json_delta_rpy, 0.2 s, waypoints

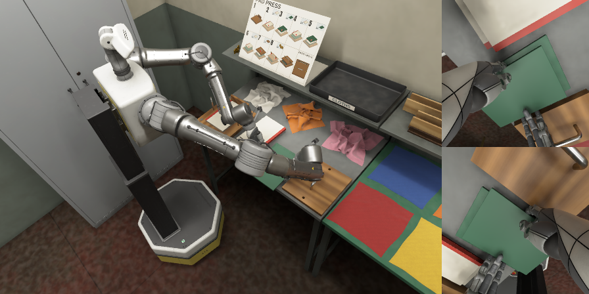R 481 -458 886, -15 94 -31, 2 -31 -95, 21, tips 30 104 101, 29 155 104, 6 128 133, -19 157 104. L 478 -390 887, 20 -92 -33, 14 -30 94, 20, tips 30 -105 101, 29 -153 107, 6 -128 133, -19 -157 104. Base. Camera -132 -1103 2050, 29 58 -76, 81 -57 -14

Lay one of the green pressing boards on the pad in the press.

{"right": {"position": {"x": -1.8, "y": 11.6, "z": 0.3}, "rotation": {"roll": 0.2, "pitch": 0.1, "yaw": 0.7}, "grip": 0.21, "thumb": {"thumb_x": -0.1, "thumb_y": -0.3, "thumb_z": 0.1}, "index": {"index_x": 0.0, "index_y": -0.6, "index_z": 0.8}, "ring": {"ring_x": 0.2, "ring_y": -0.8, "ring_z": 1.8}}, "left": {"position": {"x": 2.3, "y": -13.0, "z": -0.8}, "rotation": {"roll": -0.8, "pitch": -0.3, "yaw": 0.4}, "grip": 0.20, "thumb": {"thumb_x": 0.3, "thumb_y": 0.6, "thumb_z": 0.0}, "index": {"index_x": -0.2, "index_y": -1.1, "index_z": -1.9}, "middle": {"middle_x": 0.0, "middle_y": -0.2, "middle_z": 0.0}, "ring": {"ring_x": -0.8, "ring_y": 1.3, "ring_z": 1.2}}}
